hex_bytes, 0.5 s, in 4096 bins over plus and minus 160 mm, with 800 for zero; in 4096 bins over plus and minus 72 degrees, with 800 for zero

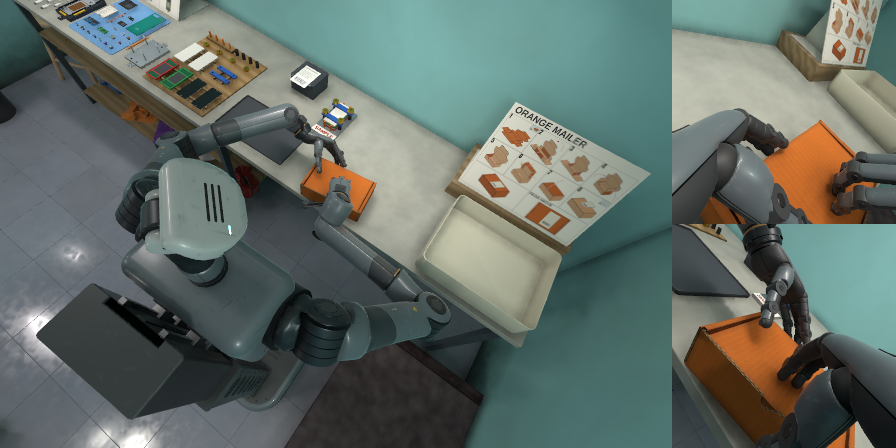R 79 898 539, 1 99 16, 20 -16 97, 61, tips 17 8 124, 27 85 124, 6 88 124, -16 88 121. L 66 883 657, 30 51 -81, -85 -25 -47, 83, tips 17 -1 125, 28 -99 126, 6 -102 124, -17 -97 121. Base. Camera 1775, 9 89 44, 100 -10 0

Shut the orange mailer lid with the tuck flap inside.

80080080080080080028780183181480683580E8008918097FB82780180080080080080080025F800800800800800800800800800800800800800800800
